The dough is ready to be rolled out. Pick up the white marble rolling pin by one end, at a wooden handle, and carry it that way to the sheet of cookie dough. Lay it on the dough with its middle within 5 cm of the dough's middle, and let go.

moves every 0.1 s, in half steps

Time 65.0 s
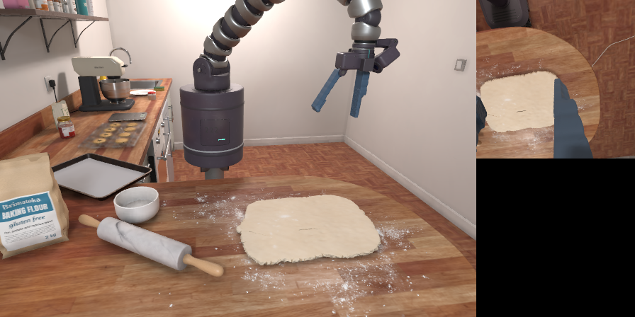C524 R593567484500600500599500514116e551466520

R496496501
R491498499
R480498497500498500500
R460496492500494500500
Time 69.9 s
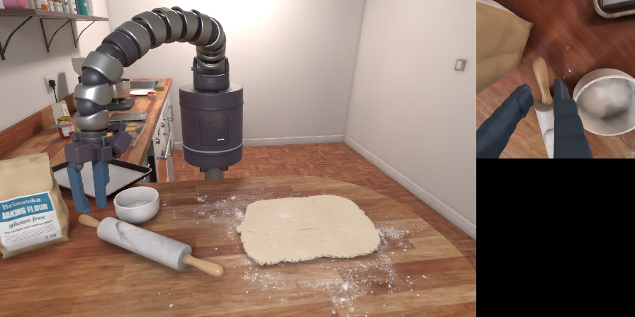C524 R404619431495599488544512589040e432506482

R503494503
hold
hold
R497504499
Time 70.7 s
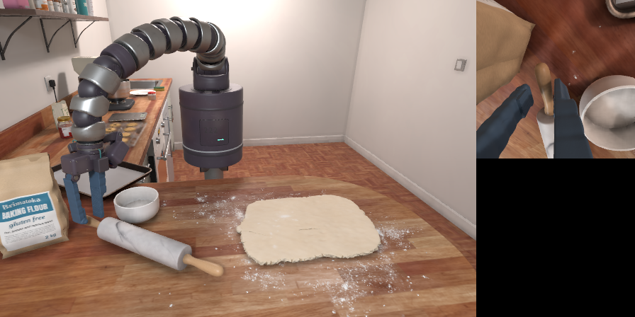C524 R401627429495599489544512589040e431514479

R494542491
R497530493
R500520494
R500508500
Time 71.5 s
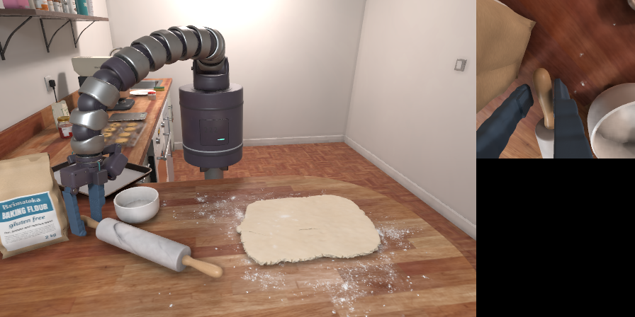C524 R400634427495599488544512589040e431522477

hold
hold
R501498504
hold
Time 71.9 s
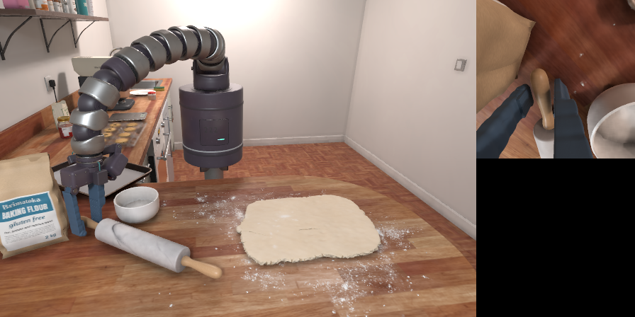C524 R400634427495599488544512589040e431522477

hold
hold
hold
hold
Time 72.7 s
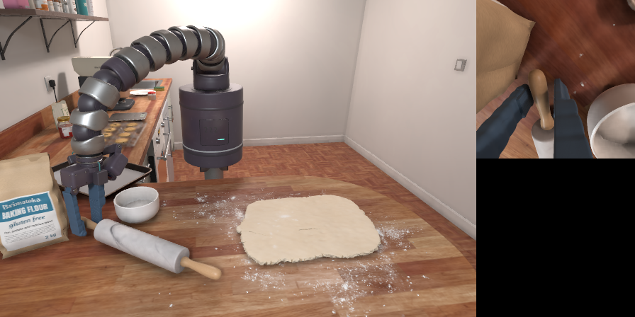C524 R400634427495599488544512589040e431522477

hold
R499496496
R494496491501500502460
R497496493
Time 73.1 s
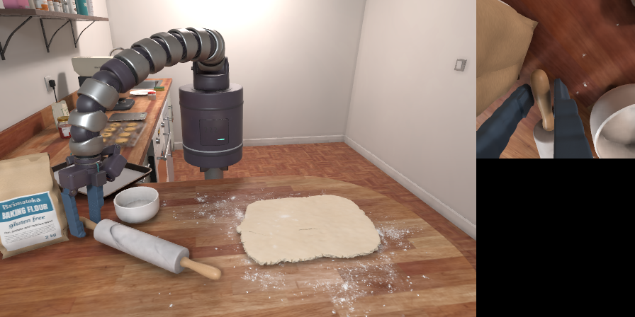C524 R399635426495599489544512589033e431523476

R500494496498500501500
hold
hold
hold
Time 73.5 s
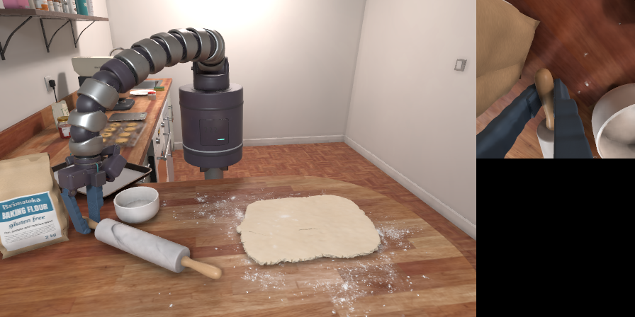C524 R399635426495599489544513589021e431523476

R501494502
R501486502501500502500
R501476502502500506500
R502454499503500512500
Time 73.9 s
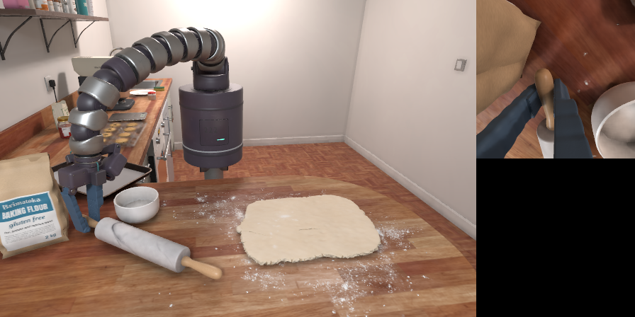C524 R399632426492599490544512589021e432522476

R506434498503500518500
R511414496504498522500e563454496
R516400496506496526500e579454499
R520388490505496528500e586452500
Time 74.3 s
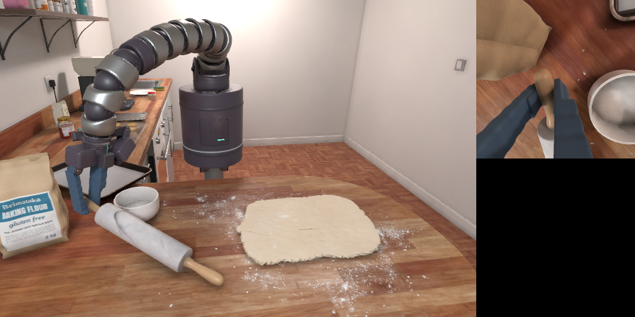C524 R401615424475597492541517590021e445512476

R523382487504496531500e590452499
R530386484504494531500e592460500
R536388482502492532500e595466501
R542390477499490530500e599478506
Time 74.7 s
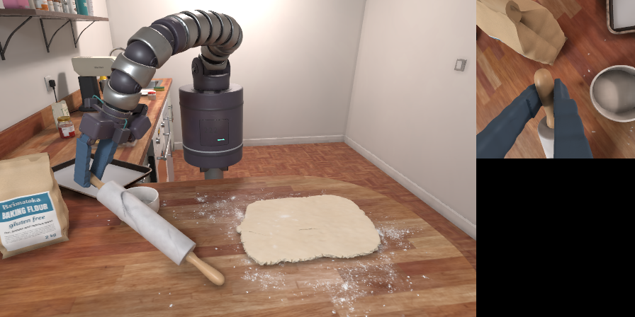C524 R407592420455589492532525591021e464503477

R547388473498488533500
R553394470498486533500
R557398469496482534500
R561400465496480534500e604512517
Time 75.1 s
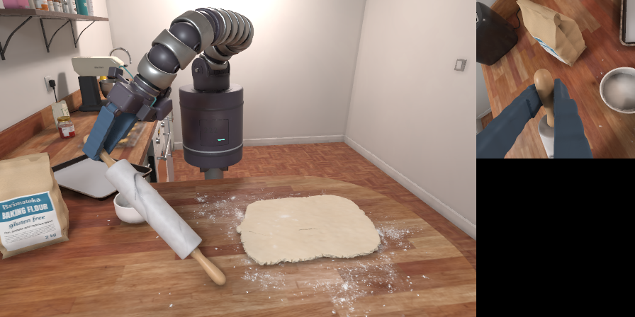C524 R418571414437576483515533593021e485500481

R563408464496478534500
R565414459496476534500
R570418459495474532500
R570424459497474531500
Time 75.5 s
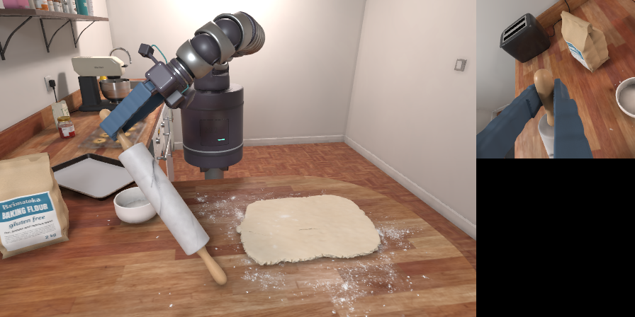C524 R432555405425558470492537592021e504505485

R574428458498472529500
R574434458498470529500
R574442460500470526500
R576446459501470525500
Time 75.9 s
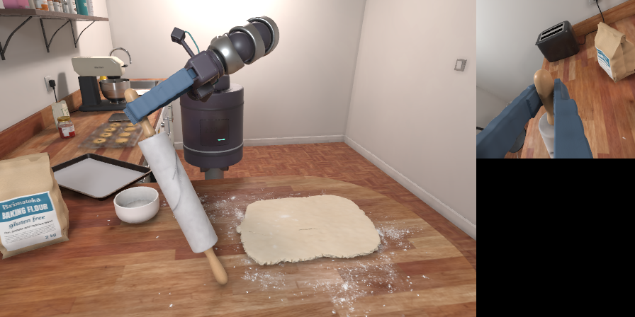C524 R448542396422542453465533588021e517509490

R576452457503470525500
R576456457505470524500
R578460458507470523500
R584464456509472522500
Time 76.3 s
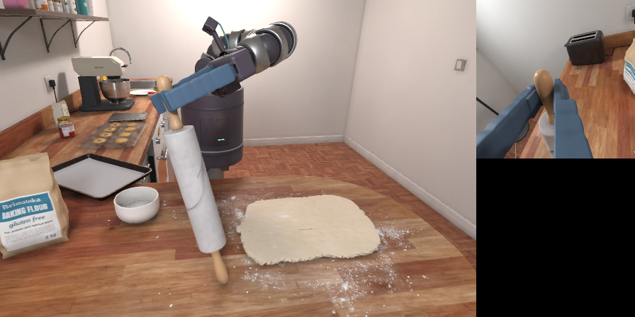C524 R465535385427530439442521579021e525512493

R581470459508474520500
R573476462509476518500
R564482466510480515500
R552484473510484513500
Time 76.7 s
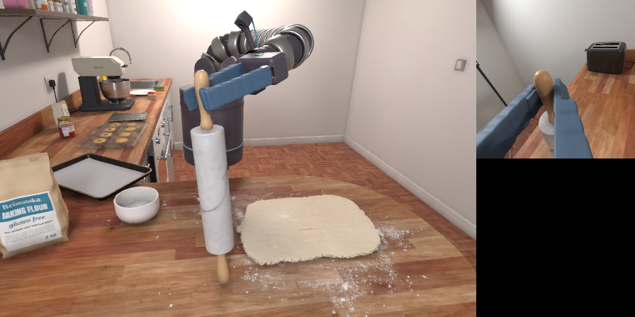C524 R481531377433524430429506570021e532512492

R539482480508486510500
R525476488507490506500
R514464492e504486488
R504446499501498502500
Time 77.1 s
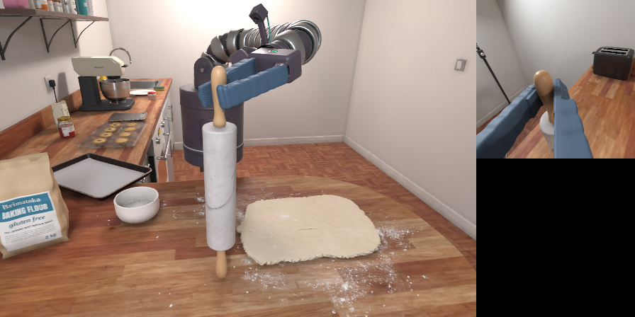C524 R487528374436524427425499566020e533510491

R501440502
R500444506
R500458504499500498500
R498476505
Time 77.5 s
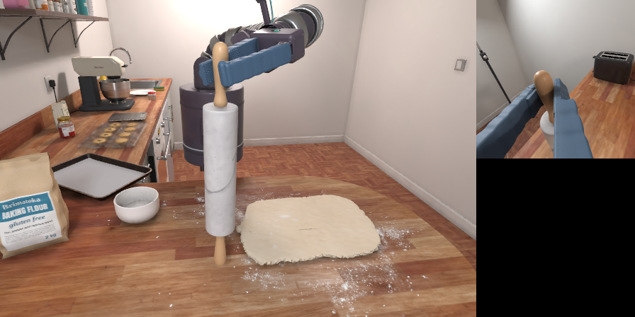C524 R488520374436524427425499566020e533504491

R495486504
hold
hold
R504490509
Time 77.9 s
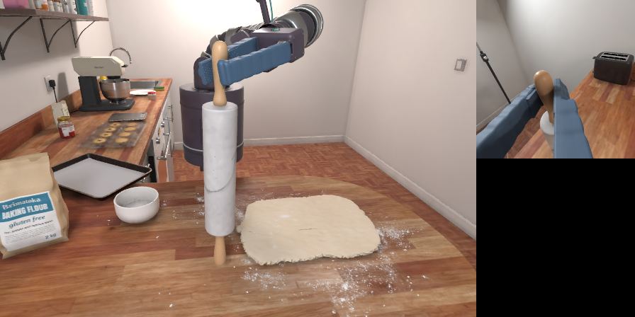C524 R487519374436524427425499566020e533504491

R512490515499498498500
R526490522
R540490529501496497500
R557490540501494497500
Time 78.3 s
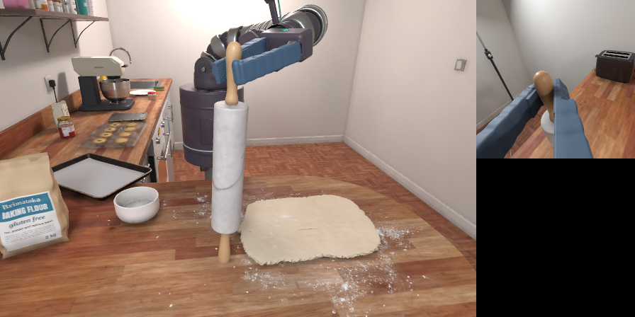C524 R494520378438524425423500564021e536504495

R567488549499494498500
R582488556500494500500
R590488559500494500500
R591488561499494498500
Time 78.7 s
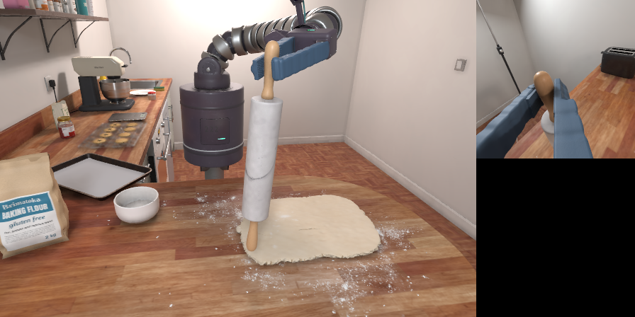C524 R512519389443524422419500559020e545504508

R592488563499492498500
R592488563500492500500
R593486562500492500500
R593488560502492499500
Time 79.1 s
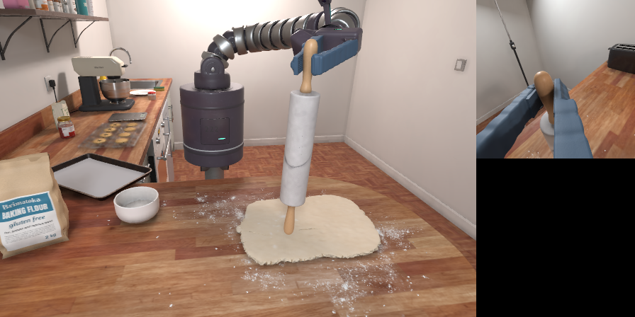C524 R533519402448524418416500553020e555503522

R595488559499492498500
R593488560499492498500
R593490560499492498500
R591490561500492500500
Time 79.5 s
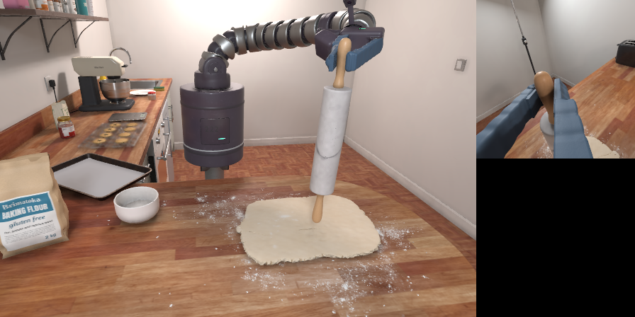C524 R553519415454524415412500548020e564503534

R593490560500492500500e550520545
R595494559499492498500
R596500559499492498500
R594502558499492498500
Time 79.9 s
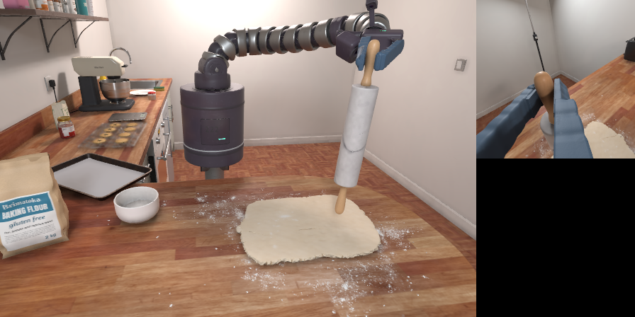C524 R575520427459524412409500542020e573507545

R591502556500490500500
R589504555500492500500
R587502556501492497500
R580500550501492497500
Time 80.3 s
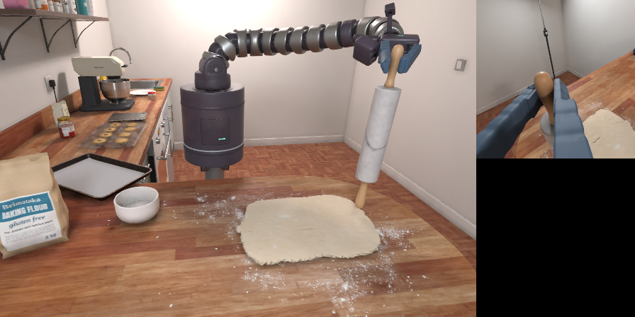C524 R595523439465524410407500536020e582509553

R566496543499492498500
R549498532
R534500525500496500500e523522508
R514506514e514526503
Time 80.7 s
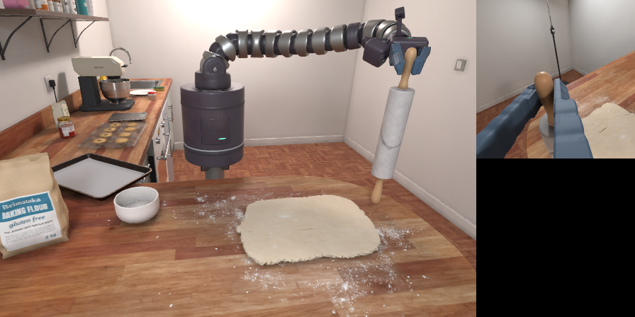C524 R605525445468524408406500533021e587511557

R500512506e506524498
R485516500500502496500e502514493
R471508497503504490500
R447506491505508485500e482496488
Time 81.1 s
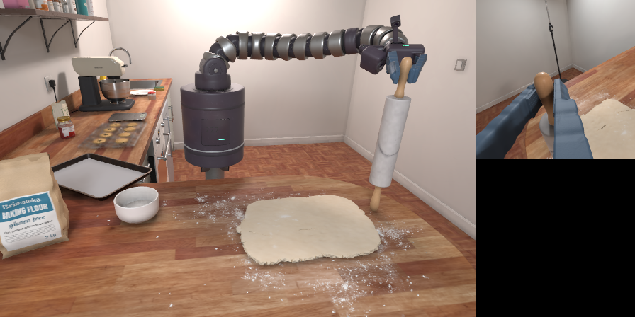C524 R602530444467526409406503535021e586515557

R428494488505514481500
R409504482508520477500
R397512478509524475500
R396516481511524474500
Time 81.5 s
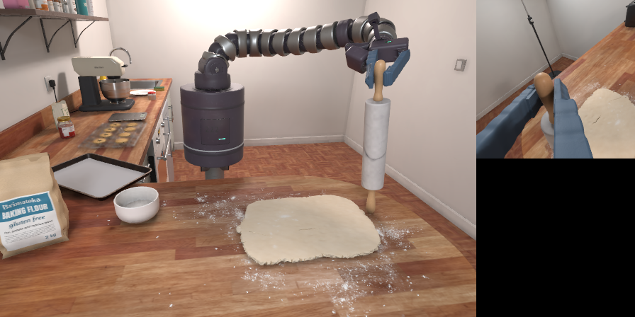C524 R582533438460538417414516549021e579509552

R400522481512526476500
R405532482515526477500e470478447
R408538480515526479500
R412544483518526480500
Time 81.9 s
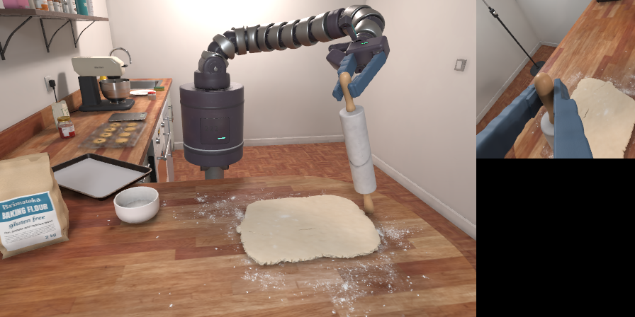C524 R560541433453554430429524567020e571502541

R416550484518524480500
R419558485520522479500
R422566488522522480500
R427572488524520480500e444484423
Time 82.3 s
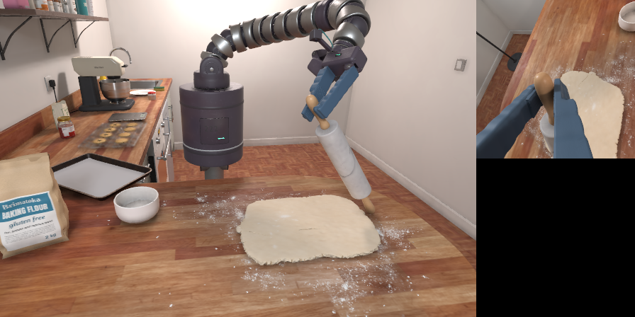C524 R542555429453572449446523581021e560495525

R428572488522516480500
R424578487522516480500
R427580490523514478500
R437580488521510477500e424500423
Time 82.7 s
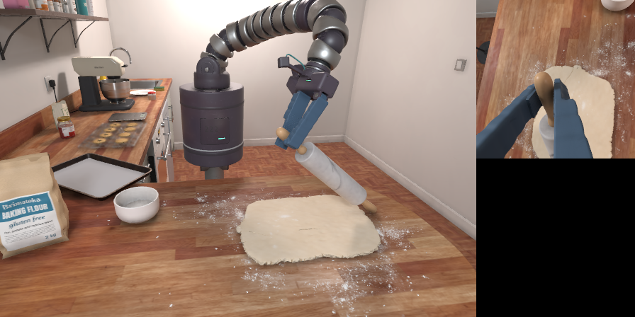C524 R527573425460586469460514590020e545493508

R444580490519510477500e427512425
R451582489519508477500e428522427
R453586491516506476500e428530432
R458590493514504475500e426536439
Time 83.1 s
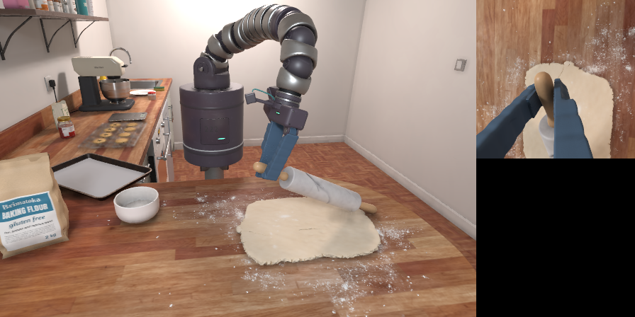C524 R516594422475596485467506594020e528497491

R464588495513504478500e435544444
R469582493513502478500e440554446
R476572492510500477500
R480564493506500478500
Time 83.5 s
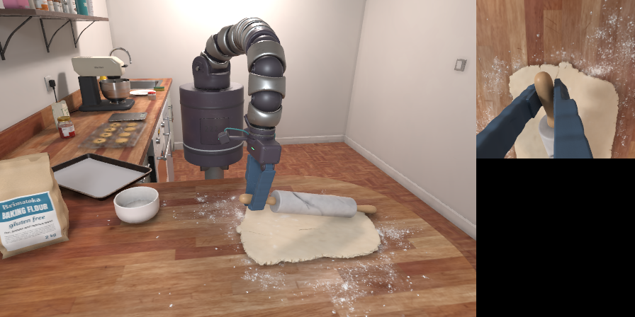C524 R510614421492600497470501595020e514508479

R483556496505502481500
R486546497504500483500
R490542497503500486500
R493536498502500488500
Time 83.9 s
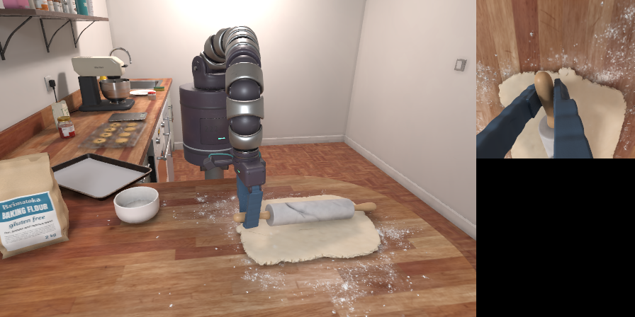C524 R507625421504600502470499595020e503517472

R495532498500500489500
R497522499499502492500
R496514501500502496500
Re497518499
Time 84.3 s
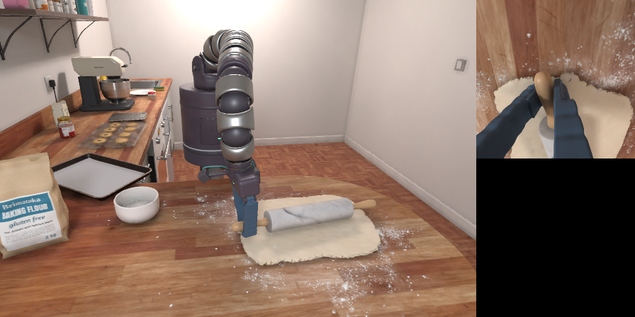C524 R507631420509600503470500595020e499523470

hold
hold
hold
R498500501498500501520
hold
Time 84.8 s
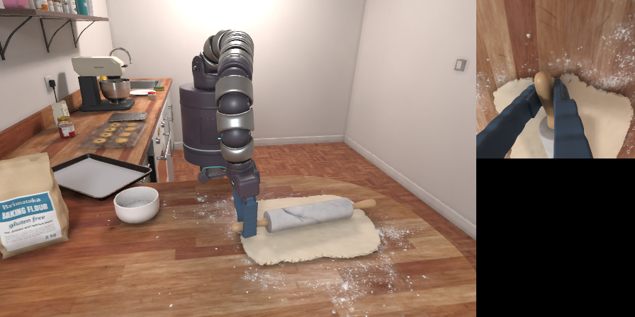C524 R507631420509600503470500595022e499524470

R499496503
hold
R498492505
R496484510
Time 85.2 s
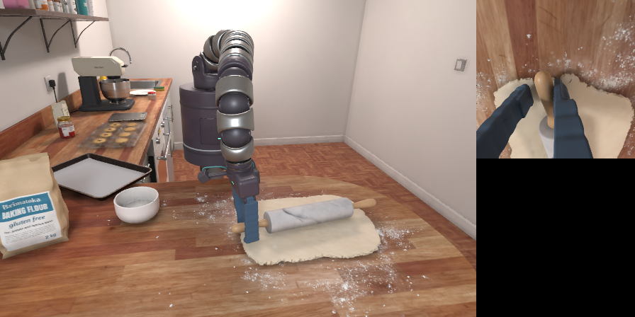C524 R506631420509600502470501595040e499523470

R496468510
R494452507
R494432502e498460507
R492416501e499456509
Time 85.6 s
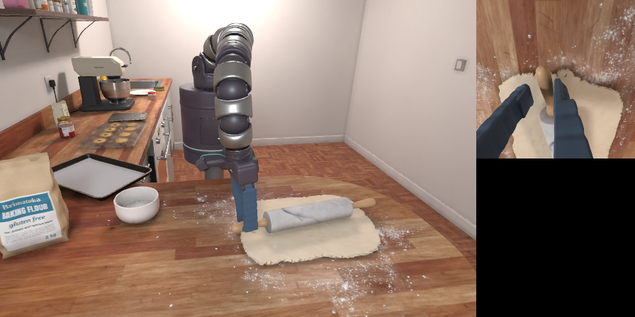C524 R506621421510600502470501595040e498514472

R492410501
R496412500
R496428501
R496454501
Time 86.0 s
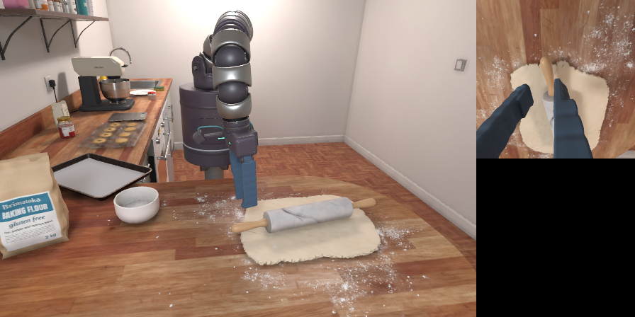C524 R505604422509600502470501595040e497502474

R499472498
hold
R499494503
hold
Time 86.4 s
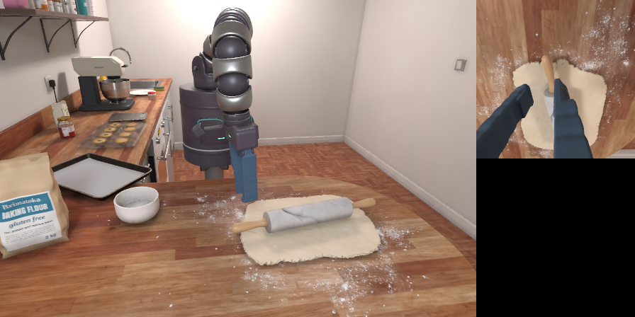C524 R505601421509600502470501595040e497501474

hold
hold
hold
R498496501
hold
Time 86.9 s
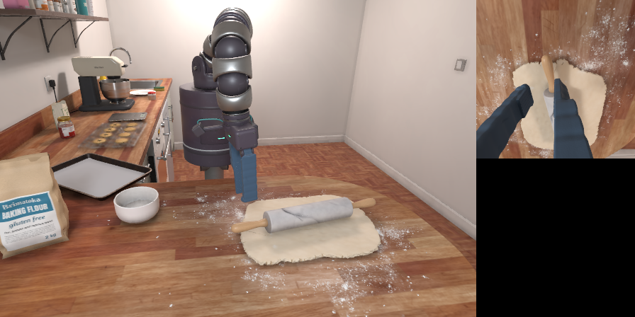C524 R505601421509600502470501595040e497501474

hold
hold
hold
hold
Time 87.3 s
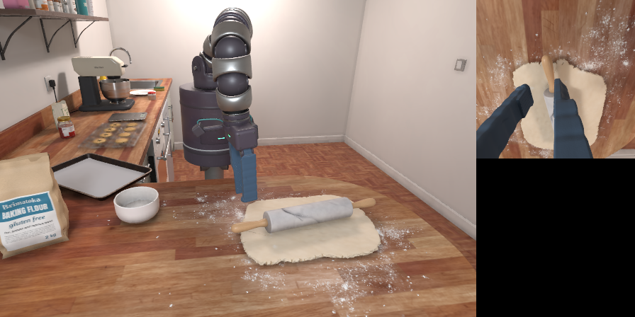C524 R505601421509600502470501595040e497501474

hold
hold
hold
hold
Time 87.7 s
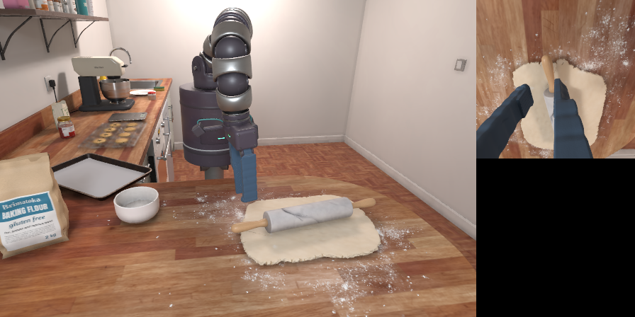C524 R505601421509600502470501595040e497501474

done
